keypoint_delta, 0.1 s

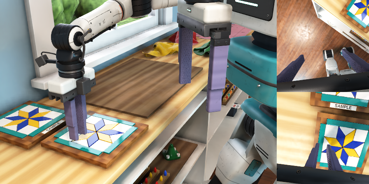R -172 425 738, 0 100 0, 49 0 87, 25. L 109 234 559, 0 100 0, -22 0 97, 128. Base. Camera 485, -1 39 92, 100 2 0

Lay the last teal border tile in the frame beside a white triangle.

R513472526481500464521499534 L500500500
